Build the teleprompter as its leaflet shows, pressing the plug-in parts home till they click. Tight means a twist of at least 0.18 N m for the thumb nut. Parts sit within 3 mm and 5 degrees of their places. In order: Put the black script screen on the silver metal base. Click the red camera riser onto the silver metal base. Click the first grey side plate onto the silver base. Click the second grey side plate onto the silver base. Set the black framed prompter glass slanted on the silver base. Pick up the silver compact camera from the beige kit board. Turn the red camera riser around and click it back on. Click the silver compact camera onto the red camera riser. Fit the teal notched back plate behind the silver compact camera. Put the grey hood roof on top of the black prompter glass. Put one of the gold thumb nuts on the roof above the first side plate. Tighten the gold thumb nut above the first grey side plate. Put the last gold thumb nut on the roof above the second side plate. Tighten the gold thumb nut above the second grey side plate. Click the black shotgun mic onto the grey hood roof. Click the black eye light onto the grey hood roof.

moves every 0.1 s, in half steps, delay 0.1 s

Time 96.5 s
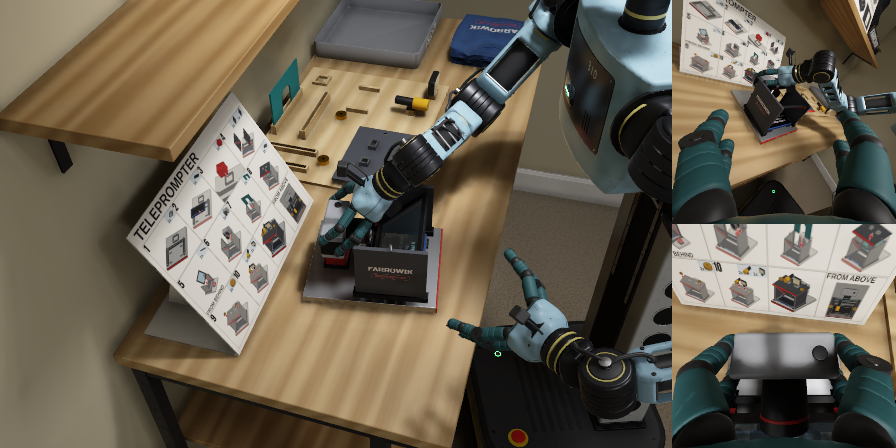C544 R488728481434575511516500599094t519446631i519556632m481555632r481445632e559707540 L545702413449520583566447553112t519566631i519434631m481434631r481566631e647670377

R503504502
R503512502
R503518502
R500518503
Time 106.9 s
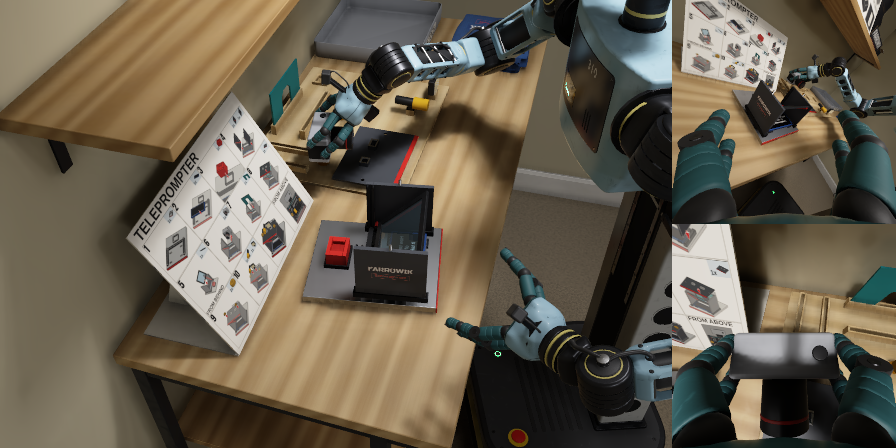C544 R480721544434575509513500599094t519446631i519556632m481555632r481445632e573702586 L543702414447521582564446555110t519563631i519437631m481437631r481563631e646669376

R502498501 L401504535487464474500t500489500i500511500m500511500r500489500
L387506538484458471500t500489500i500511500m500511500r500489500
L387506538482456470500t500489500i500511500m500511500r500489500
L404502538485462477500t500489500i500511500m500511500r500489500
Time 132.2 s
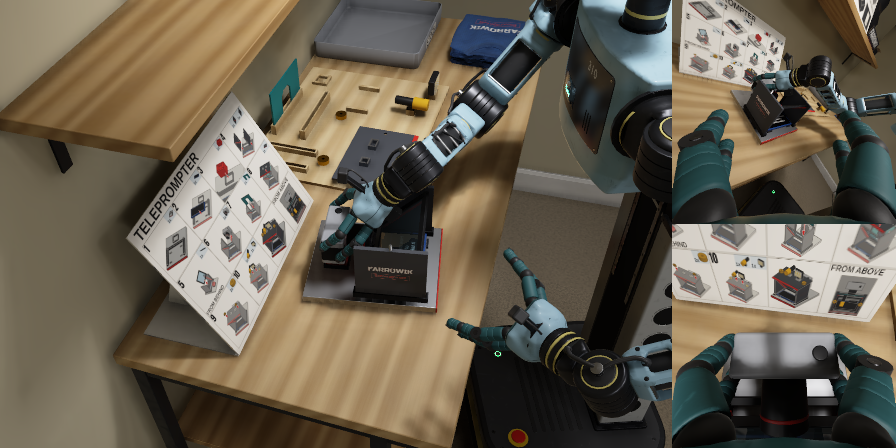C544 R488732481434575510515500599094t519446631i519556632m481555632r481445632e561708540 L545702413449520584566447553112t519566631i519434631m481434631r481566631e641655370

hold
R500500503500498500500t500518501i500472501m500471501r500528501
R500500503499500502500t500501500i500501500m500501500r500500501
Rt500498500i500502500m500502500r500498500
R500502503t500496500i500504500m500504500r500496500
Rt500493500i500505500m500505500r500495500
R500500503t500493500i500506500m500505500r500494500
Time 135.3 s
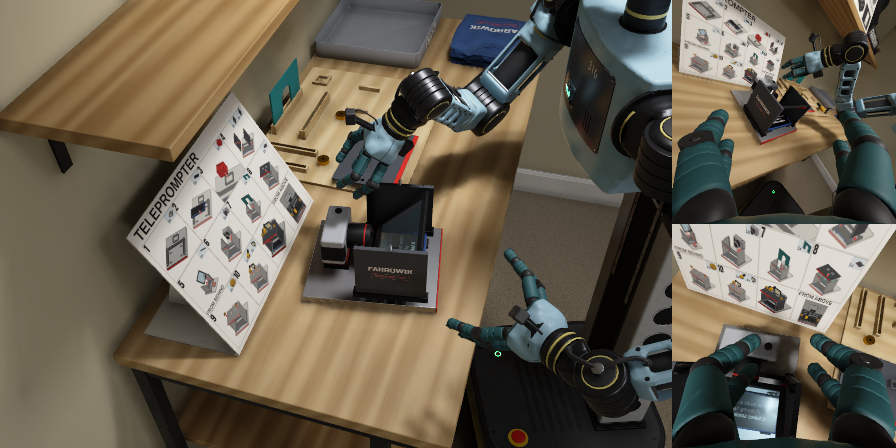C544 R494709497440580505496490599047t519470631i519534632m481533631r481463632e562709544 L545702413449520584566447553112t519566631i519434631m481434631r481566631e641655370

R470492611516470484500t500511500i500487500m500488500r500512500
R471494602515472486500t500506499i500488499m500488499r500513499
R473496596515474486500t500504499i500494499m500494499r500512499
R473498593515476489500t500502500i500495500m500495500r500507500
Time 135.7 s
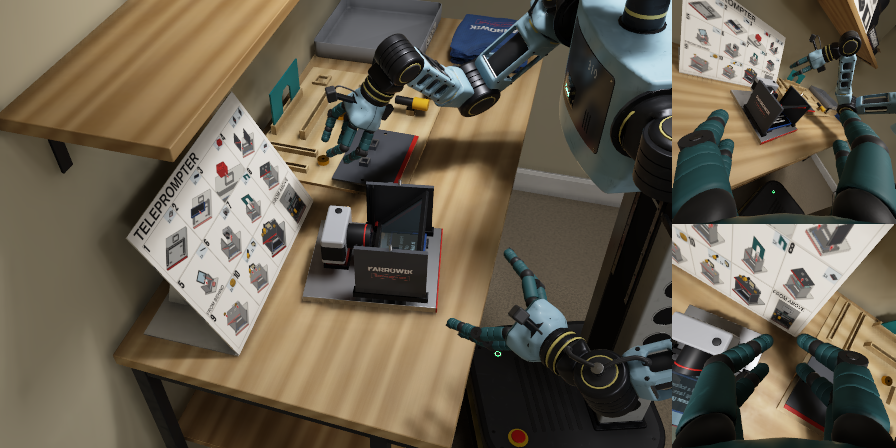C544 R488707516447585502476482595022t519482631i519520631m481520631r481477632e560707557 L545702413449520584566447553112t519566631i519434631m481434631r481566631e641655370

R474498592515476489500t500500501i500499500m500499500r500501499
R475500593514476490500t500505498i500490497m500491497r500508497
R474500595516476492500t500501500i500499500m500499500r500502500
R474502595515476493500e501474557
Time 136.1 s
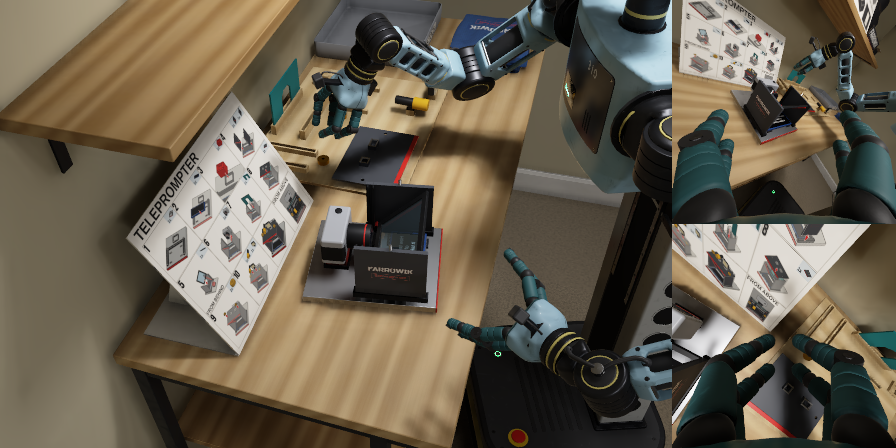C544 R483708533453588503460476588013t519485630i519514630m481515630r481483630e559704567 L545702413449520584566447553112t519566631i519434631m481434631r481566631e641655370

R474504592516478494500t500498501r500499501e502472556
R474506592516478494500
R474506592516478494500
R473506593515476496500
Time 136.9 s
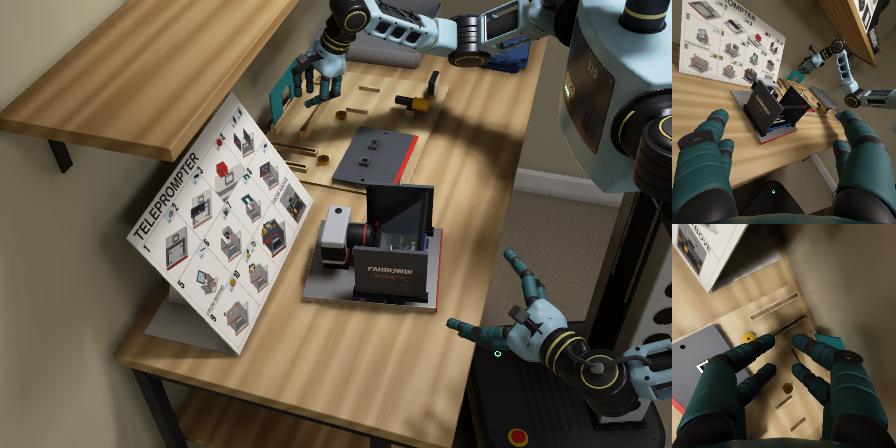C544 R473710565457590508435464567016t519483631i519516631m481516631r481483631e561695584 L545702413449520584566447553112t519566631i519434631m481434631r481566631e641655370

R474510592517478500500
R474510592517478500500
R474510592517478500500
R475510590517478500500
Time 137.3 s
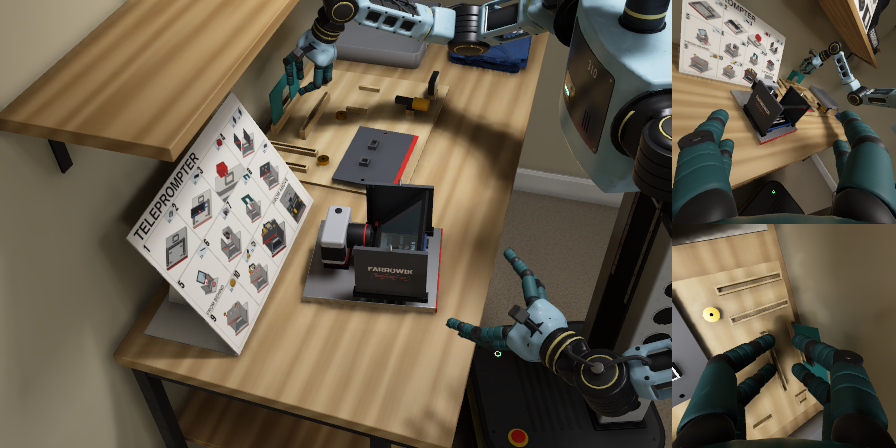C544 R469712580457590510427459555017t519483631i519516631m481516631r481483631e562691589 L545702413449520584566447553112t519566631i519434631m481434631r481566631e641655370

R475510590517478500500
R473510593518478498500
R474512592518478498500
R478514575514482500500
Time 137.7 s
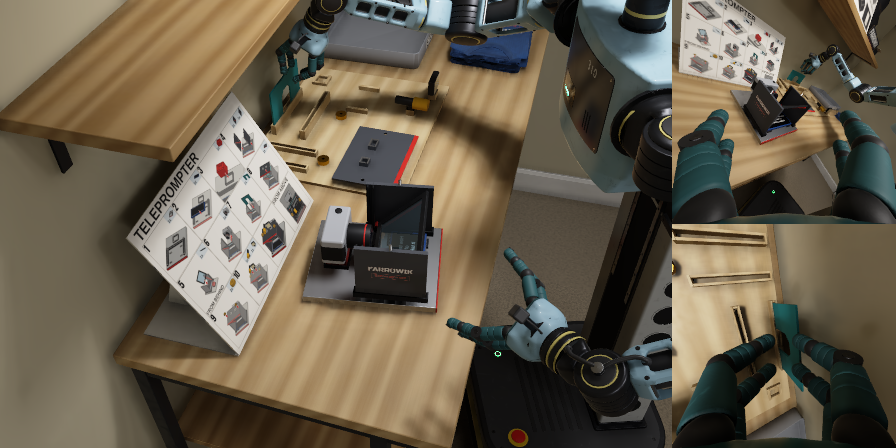C544 R463715598457589514419455538017t519483631i519516631m481516631r481483631e561686592 L545702413449520584566447553112t519566631i519434631m481434631r481566631e641655370

R486516551510488500500
R493516527
R499514509
R502510501
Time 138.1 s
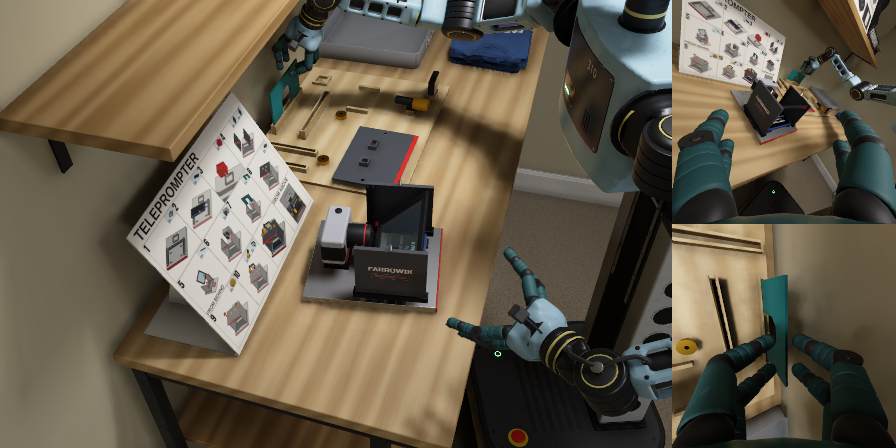C544 R460718607456589515417454530017t519483631i519516631m481516631r481483631e559684592 L545702413449520584566447553112t519566631i519434631m481434631r481566631e641655370

R503504500502500501500
hold
hold
hold
hold
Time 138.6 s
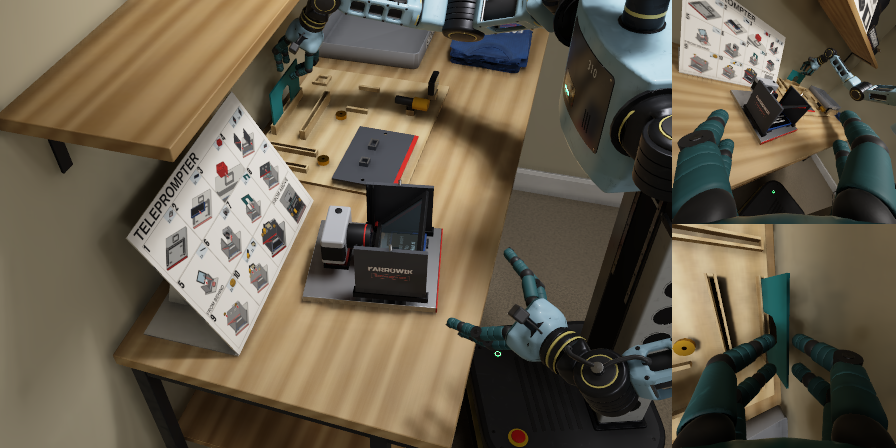C544 R460718607456588516417453530017t519483631i519516631m481516631r481483631e560684592 L545702413449520584566447553112t519566631i519434631m481434631r481566631e641655370

hold
R501500498
hold
hold
R503498500
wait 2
R493518503
R484536506
R477546508
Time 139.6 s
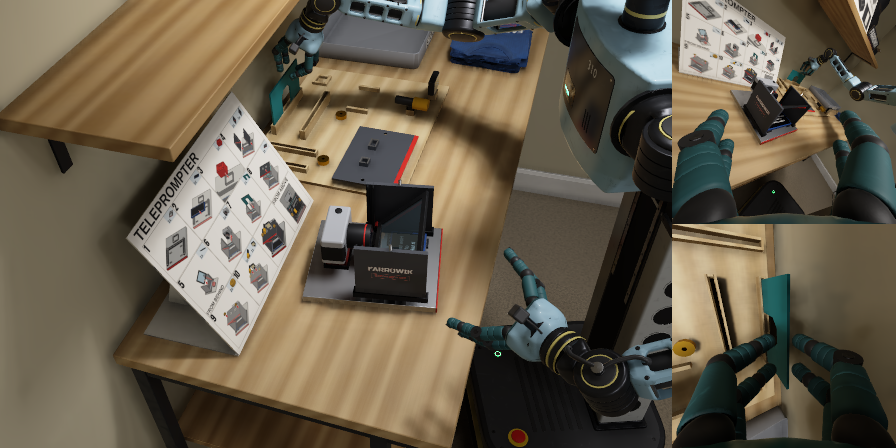C544 R460719607456588516417453530017t519483631i519516631m481516631r481483631e559684592 L545702413449520584566447553112t519566631i519434631m481434631r481566631e641655370

R480544508
R488528506500500500500
hold
hold
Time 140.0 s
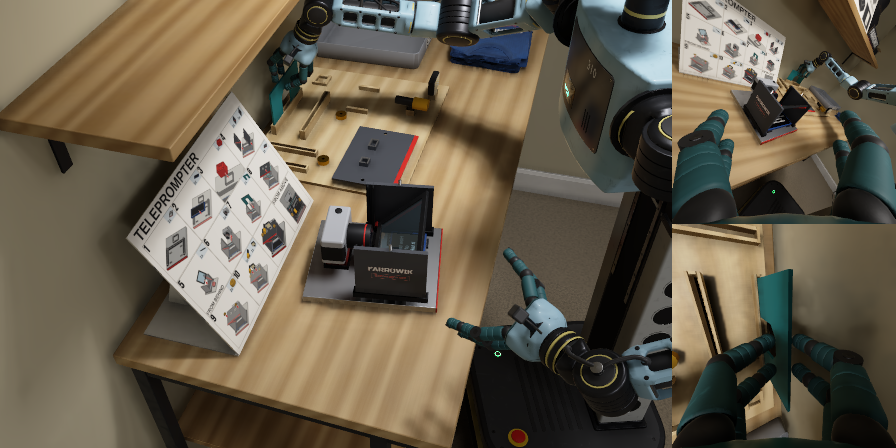C544 R456726608456589516417454530017t519483631i519516631m481516631r481483631e556684588 L545702413449520584566447553112t519566631i519434631m481434631r481566631e641655370

hold
hold
Rt500505500i500495500m500495500r500505500
hold
Rt500505500i500495500
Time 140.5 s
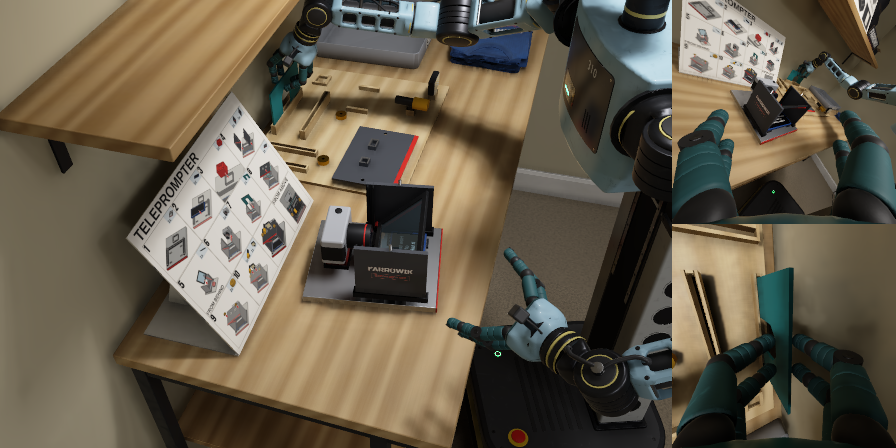C544 R456727608456589516417454530015t519484631i519516631m481516631r481484631e556684588 L545702413449520584566447553112t519566631i519434631m481434631r481566631e641655370

Rt500505500i500495500m500495500r500505500
Rt500505500i500495500m500495500r500505500
Rt500505500i500495500m500495500r500505500
Rt500501500i500499500m500499500r500501500
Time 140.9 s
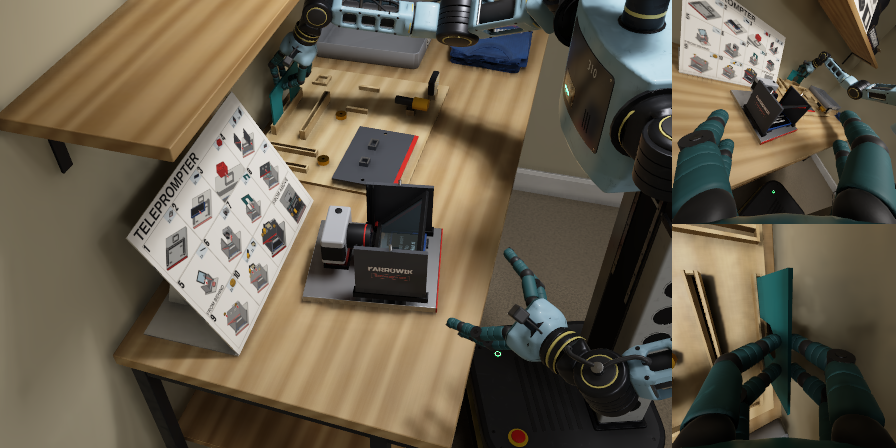C544 R456727608456589516417454530004t519490631i519510631m481510631r481490631e556684588 L545702413449520584566447553112t519566631i519434631m481434631r481566631e641655370

Rt500507497i500489495m500490495r500509496
Rt500513493i500480489m500480489r500518490
Rt500517490i500474484m500474485r500524485
R500496500t500516491i500475485m500476486r500523486
R500484500r500522488
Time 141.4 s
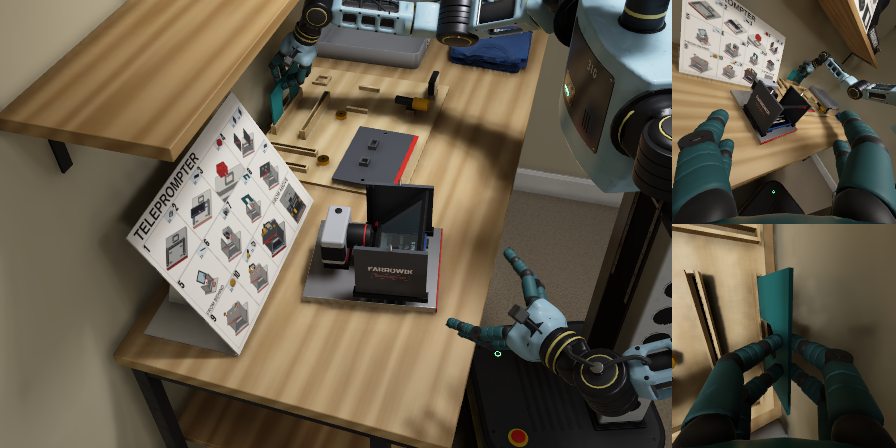C544 R456727608457589516416454530000t519492631i519509631m481509631r481492630e556684588 L545702413449520584566447553112t519566631i519434631m481434631r481566631e641655370

R502472501r500521488
R506464499m500476486
R511462498
R522464493
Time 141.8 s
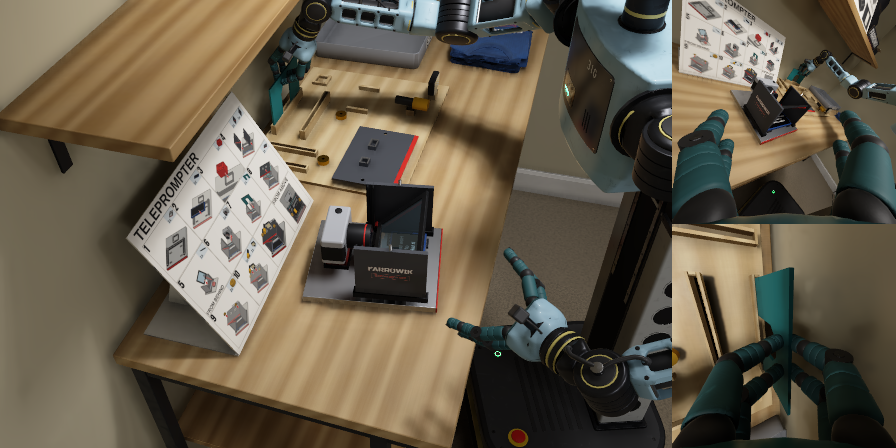C544 R456724608457589516416454530000t519493630i519508631m481508631r481493630e555683588 L545702413449520584566447553112t519566631i519434631m481434631r481566631e641655370

R534468487
R542468479
R544468465498498499500i500478487m500479488r500522487
R541470443498498496500e523504516
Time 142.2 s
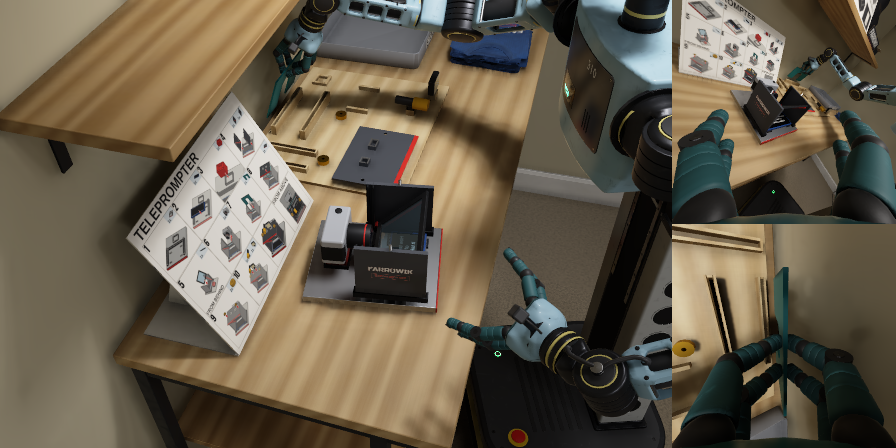C544 R461718606456588516417453530000t519493630i519507630m481507630r481492630e560685592 L545702413449520584566447553112t519566631i519434631m481434631r481566631e641655370

R537474421496496492500
R534478404497496490500
R531476397495496489500
R531476397495496489500
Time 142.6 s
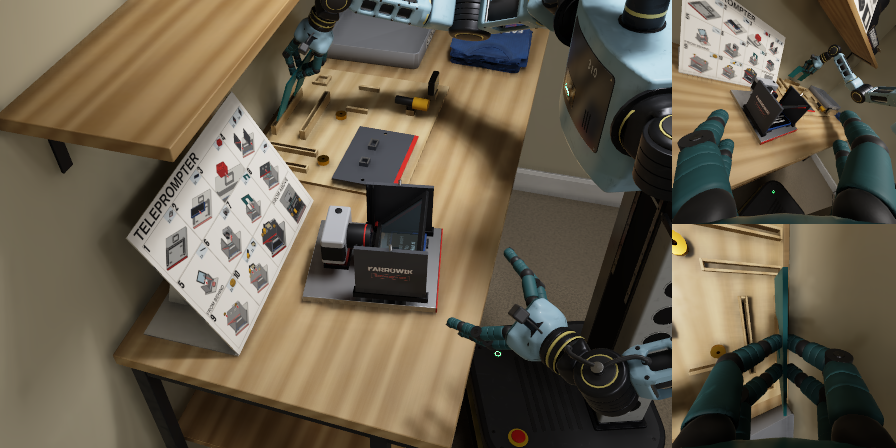C544 R467713594458590514415456529000t519493630i519507630m481507630r481492630e563686594 L545702413449520584566447553112t519566631i519434631m481434631r481566631e641655370

R531476402497496490500
R531478402497496490500
R532478400497496490500
R533478396495494489500
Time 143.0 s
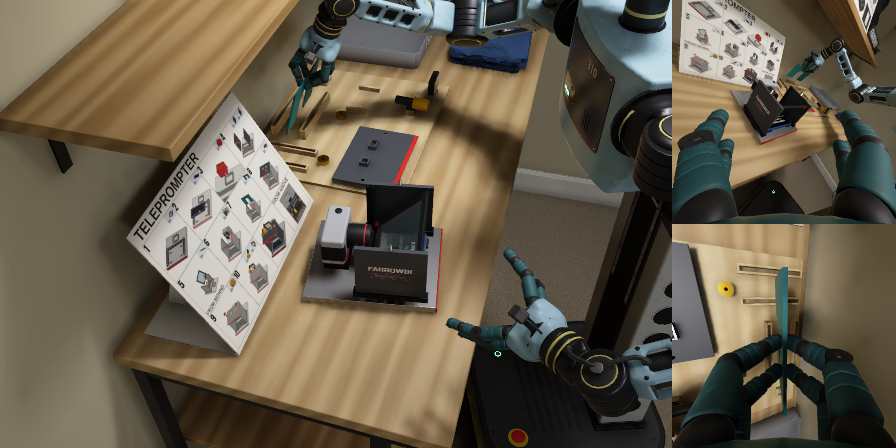C544 R472709576463592512412461527000t519493630i519507630m481507630r481492630e560687590 L545702413449520584566447553112t519566631i519434631m481434631r481566631e641655370

R535476392495494489500
R536474388496494488500e464494464
R536474383496496488500e461476472
R537474379496496488500e457462477
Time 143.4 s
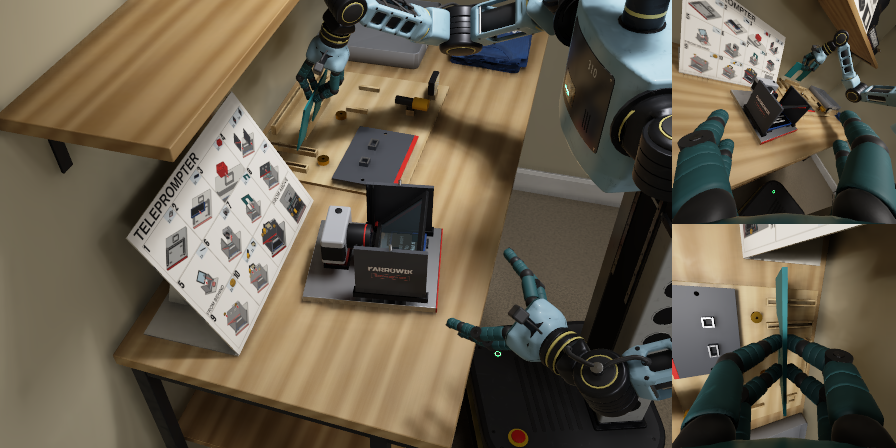C544 R477706560467594509409466525000t519493630i519507630m481507630r481492630e556688584 L545702413449520584566447553112t519566631i519434631m481434631r481566631e641655370

R538472377496494488500e454452475
R541472374496494488500e452450468
R542472373496494488500e450446460
R541474374494494488500e452442454
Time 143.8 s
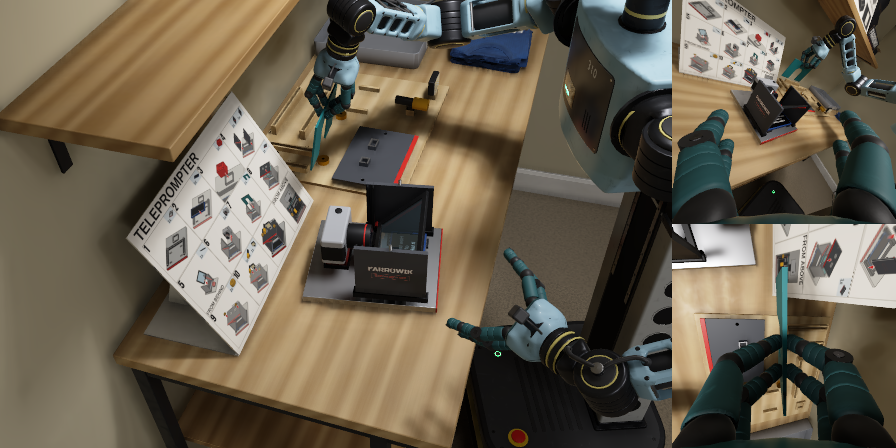C544 R484700535474596507406473523000t519493630i519507630m481507630r481492630e548681580 L545702413449520584566447553112t519566631i519434631m481434631r481566631e641655370

R539474380494494488500i500479488r500523486e456438451
R536476388495496489500e460434452
R535480395495496489500e464434450
R532482403497496490500e470436449
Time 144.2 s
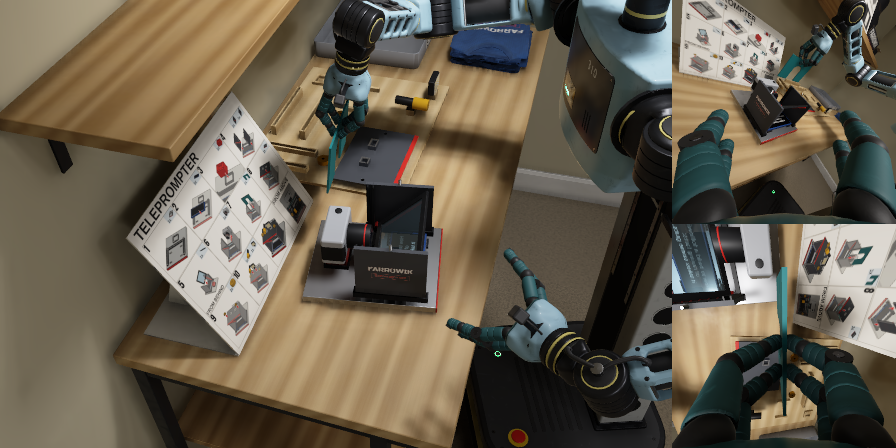C544 R490697516480598505404479520000t519493630i519507630m481507630r481492630e540670571 L545702413449520584566447553112t519566631i519434631m481434631r481566631e641655370

R531484409497496490500e475442445
R531484409497496490500e479440441
R530484406497496490500e484442437
R530484406496496492500e485448431
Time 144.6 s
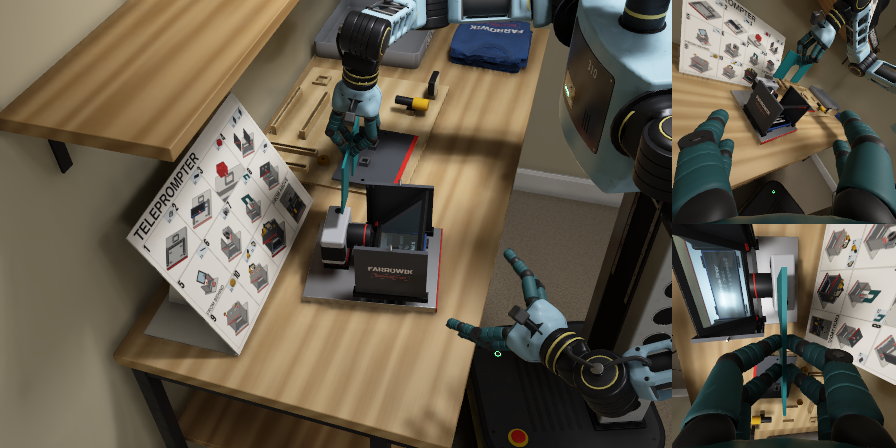C544 R496694496486599503403486518000t519493630i519507630m481507630r481492630e535660562 L545702413449520584566447553112t519566631i519434631m481434631r481566631e641655370

R529486410496496492500e493466427
R522492437
R514498466
hold
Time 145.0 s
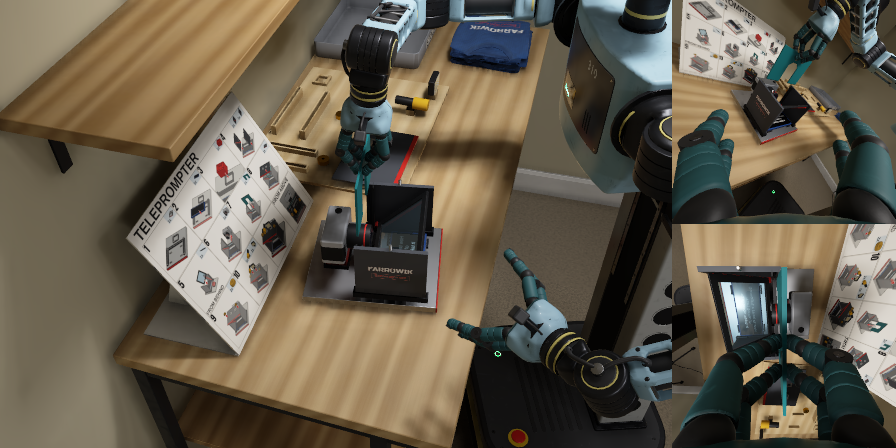C544 R501692481491600502402491516000t519493630i519507630m481507630r481492630e533653550 L545702413449520584566447553112t519566631i519434631m481434631r481566631e641655370

R503500500
hold
hold
hold
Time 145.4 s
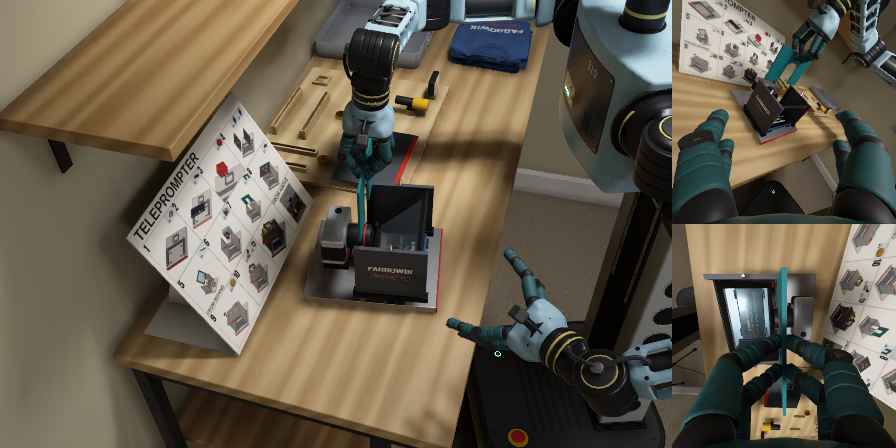C544 R501692479491600501402491516000t519493630i519507630m481507630r481492630e533653549 L545702413449520584566447553112t519566631i519434631m481434631r481566631e641655370

R501504506494500501500
R500506510492500501500
R500510510
R500510507
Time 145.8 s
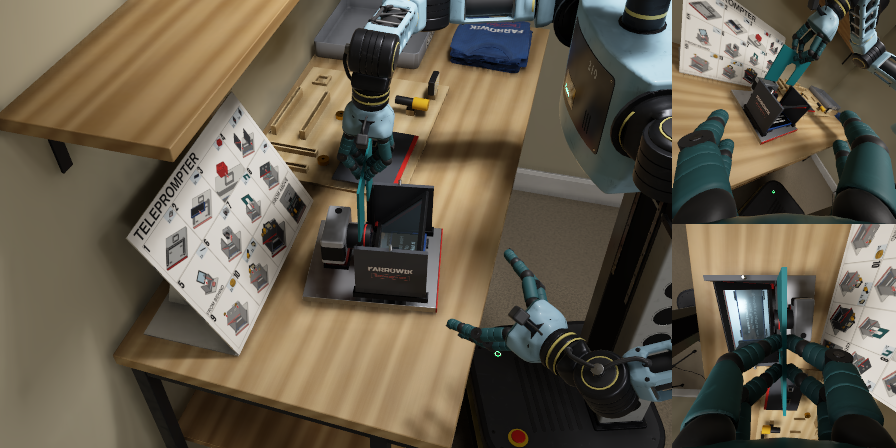C544 R501692479491600499402491516000t519493630i519507630m481507630r481492630e533654550 L545702413449520584566447553112t519566631i519434631m481434631r481566631e641655370

R500508503
R502506501
R502502504
R504500508
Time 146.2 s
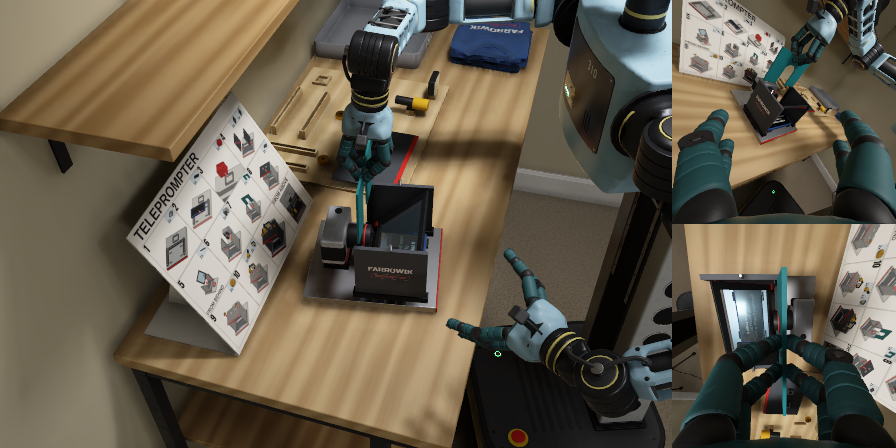C544 R501694480491600498402491516000t519493630i519507630m481507630r481492630e533655551 L545702413449520584566447553112t519566631i519434631m481434631r481566631e641655370

R504500505
R502502501503500500500
R501504496507500497500i500480489m500480489r500524485
R500506493508500499500
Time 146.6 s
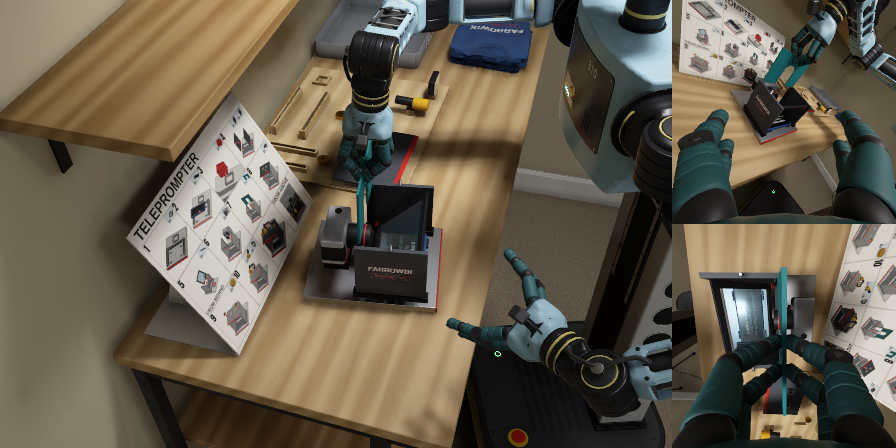C544 R501695480491600498402491516000t519493630i519507630m481507630r481492630e533655552 L545702413449520584566447553112t519566631i519434631m481434631r481566631e641655370

R502508494
R501508498504500501500
R502506501
hold
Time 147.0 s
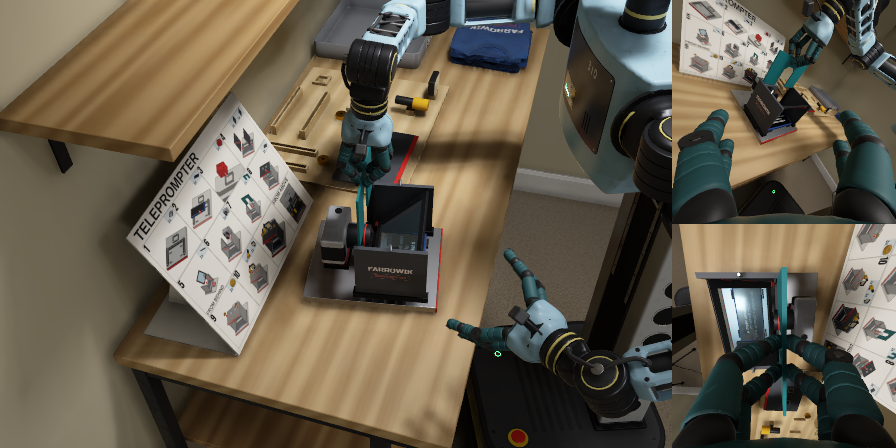C544 R501696479492600502402491516000t519493630i519507630m481507630r481492630e533655548 L545702413449520584566447553112t519566631i519434631m481434631r481566631e641655370

hold
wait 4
R504498505
hold
hold
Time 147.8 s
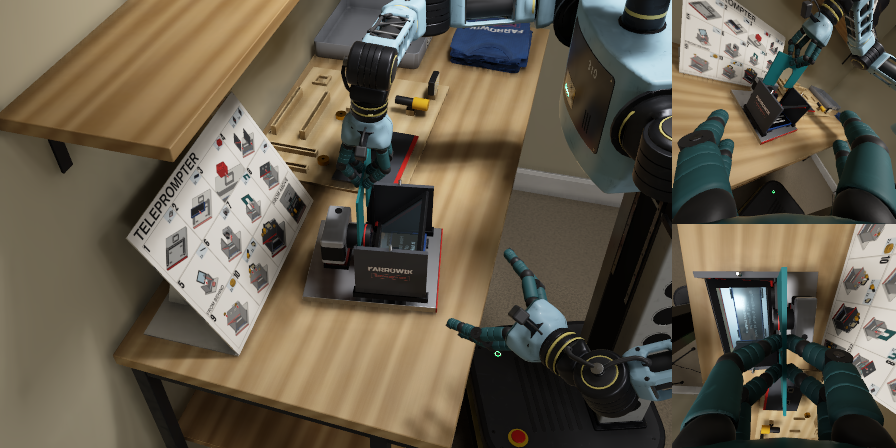C544 R501697479491600503402491516000t519493630i519507630m481507630r481492630e533655548 L545702413449520584566447553112t519566631i519434631m481434631r481566631e641655370

hold
R500516503
R500532503
R502544501
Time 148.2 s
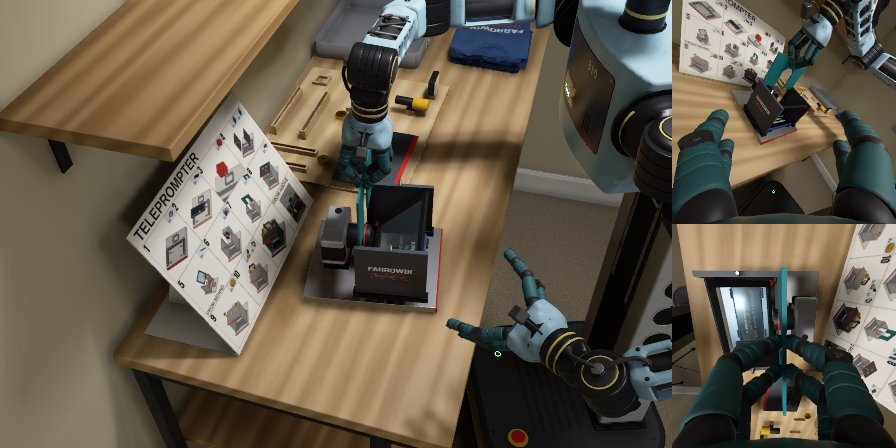C544 R501698479491600503402491516000t519493630i519507630m481507630r481492630e533655548 L545702413449520584566447553112t519566631i519434631m481434631r481566631e641655370

R503546502
R503546502
R502546504
R500546503498498499500
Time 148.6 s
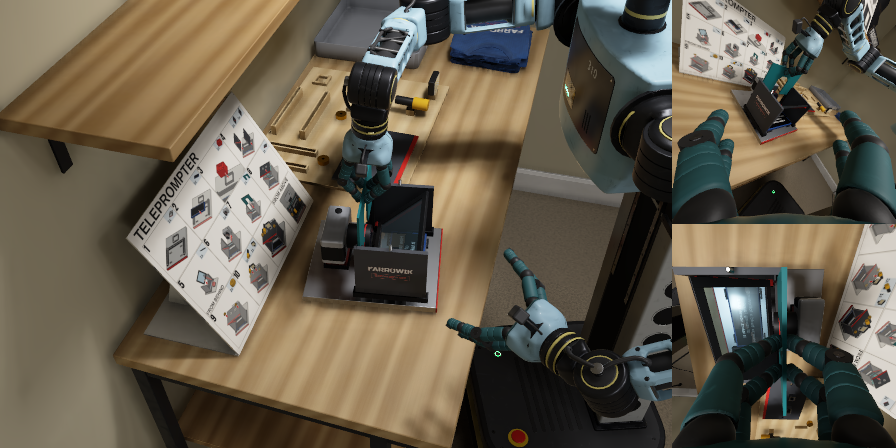C544 R501706479492600503402491516000t519493630i519507630m481507630r481492630e533659549 L545702413449520584566447553112t519566631i519434631m481434631r481566631e641655370

R502548504
R502546501e503518500
R503546502e501512498
R502546501e502514497
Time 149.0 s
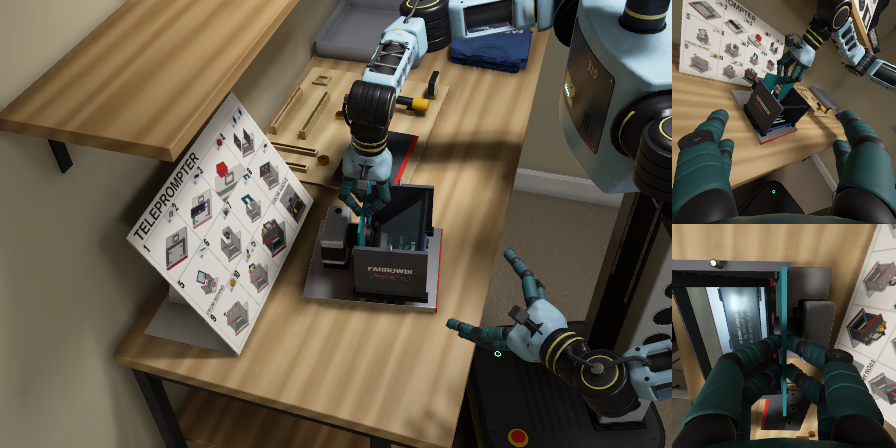C544 R501715479492600502401492515000t519493630i519507630m481507630r481492630e534663549 L545702413449520584566447553112t519566631i519434631m481434631r481566631e641655370

R503544502
R502534501500500500500
R502520504
R500508503
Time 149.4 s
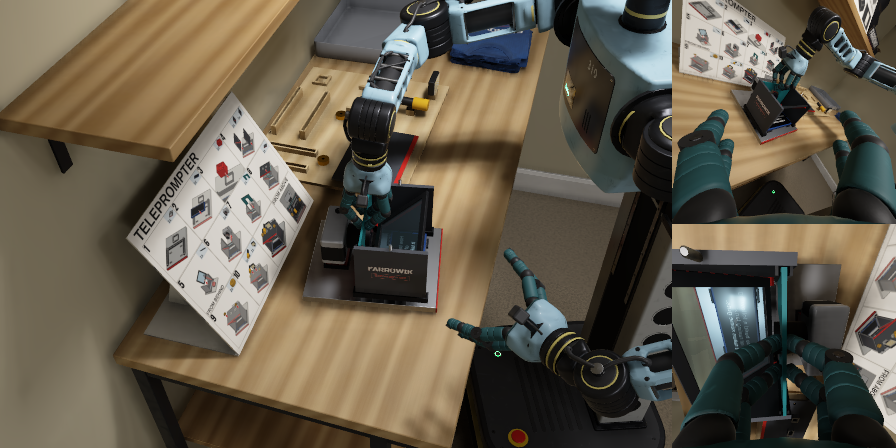C544 R501723479492600503401492515000t519493630i519507630m481507630r481492630e534666549 L545702413449520584566447553112t519566631i519434631m481434631r481566631e641655370

Ri500481490r500525484
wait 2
R502502501t500508496i500490495m500490495r500513493
R502498501t500499500i500499500m500501500r500500501
Rt500498500i500502500m500502500r500498500
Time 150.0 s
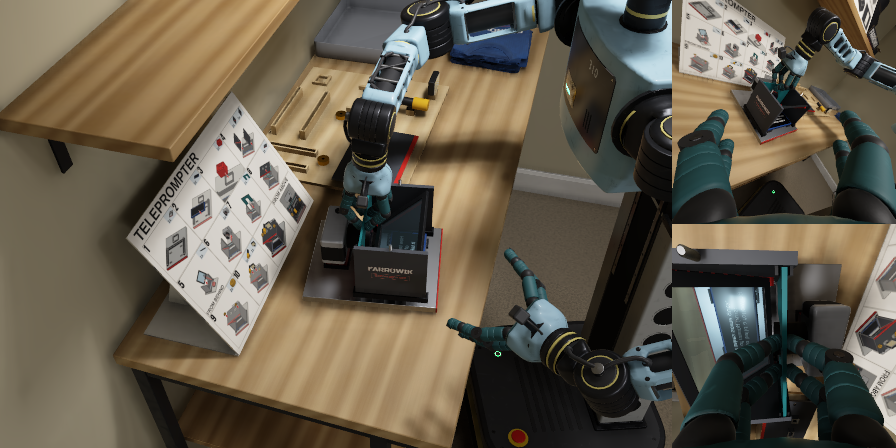C544 R501723479492600502401492515000t519492630i519507630m481507630r481492630e534666549 L545702413449520584566447553112t519566631i519434631m481434631r481566631e641655370

R503496502t500496500i500504500m500504500r500496500
R503486502t500490500i500511500m500511500r500490499
R503472502t500477500i500525500m500524500r500476499
R502456501t500468500i500533501m500533501r500468500
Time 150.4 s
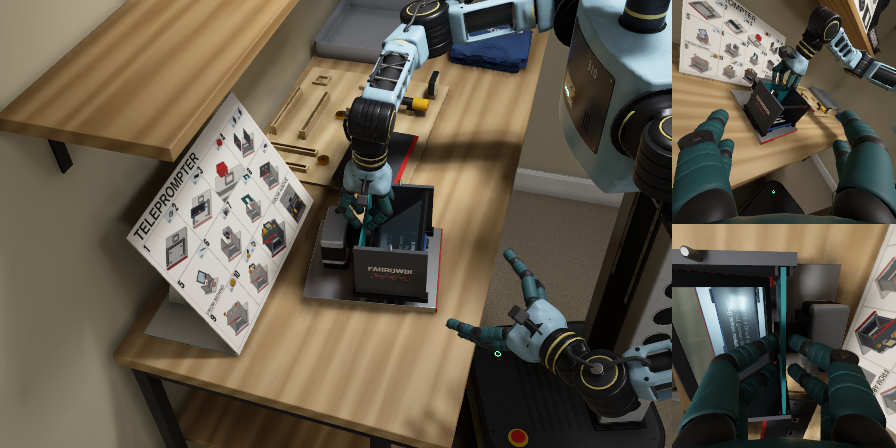C544 R501722479492600503401492515008t519487630i519512630m481512630r481488631e534666549 L545702413449520584566447553112t519566631i519434631m481434631r481566631e641655370

R502446504t500464501i500538501m500538501r500462501
R501448513500496500500t500471500i500531500m500532500r500469500
R500456524500490500500
R500474544501480498500i500510499r500490499
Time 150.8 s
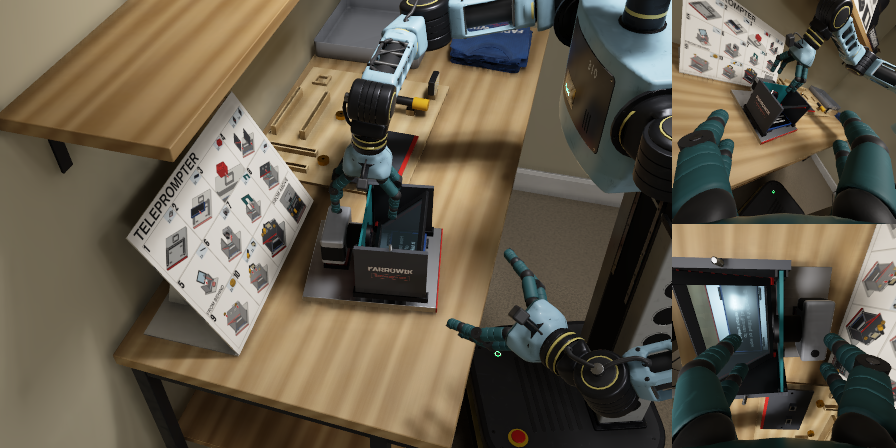C544 R501713480492600502401492514093t519444632i519553632m481554632r481446632e534663550 L545702413449520584566447553112t519566631i519434631m481434631r481566631e641655370

R499490560500472497500
R499500573500468497500t500499500
R500506579500464497500
R502508580500464497500e516498570
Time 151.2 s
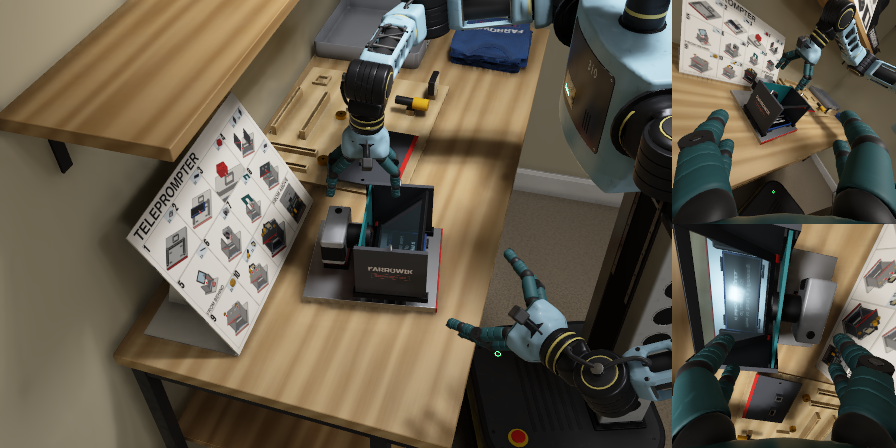C544 R500711491493600501400493497103t519440631i519559631m481560631r481440631e534662559 L545702413449520584566447553112t519566631i519434631m481434631r481566631e641655370

R501508577500464497500
R502508573501466498500
R505510570502468497500
R505512562502470497500
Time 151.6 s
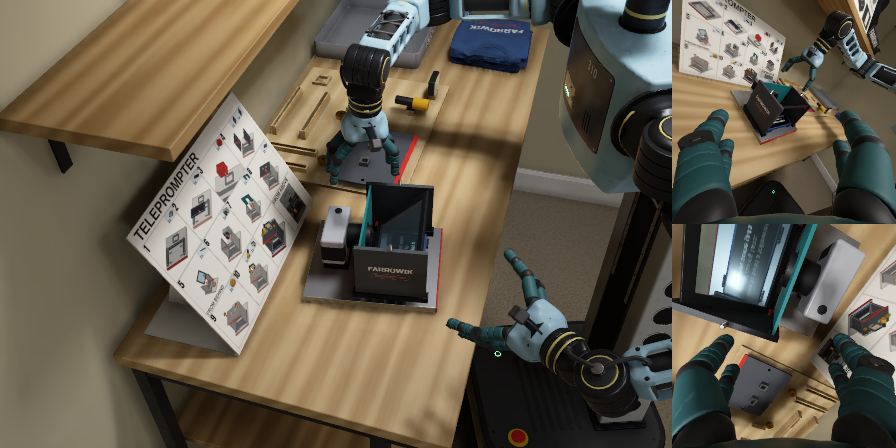C544 R500712504494600499403494475103t519440631i519560631m481560631r481440631e538662571 L545702413449520584566447553112t519566631i519434631m481434631r481566631e641655370

R507512556501474498500
R507512552501474498500
R509514553501474498500
R511518557501472498500
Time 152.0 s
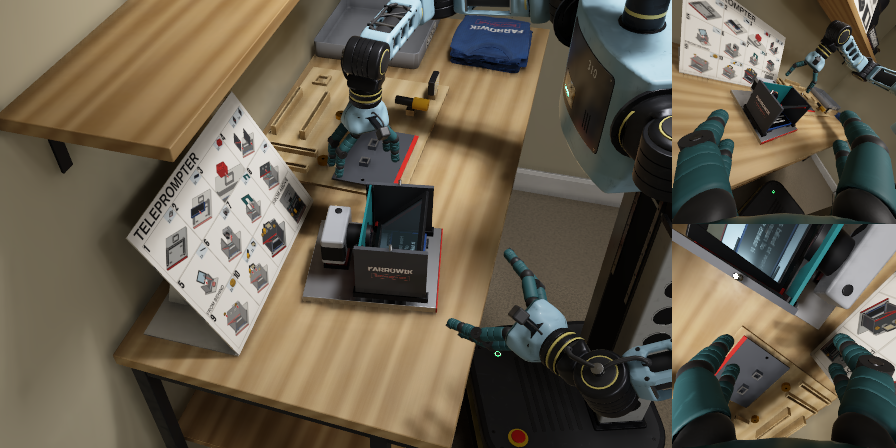C544 R501715514495600499409495459103t519440631i519560631m481560631r481440631e542663580 L545702413449520584566447553112t519566631i519434631m481434631r481566631e641655370

R512522563501470498500
R513526568501466498500
R514530574502462497500
R516534580502458497500
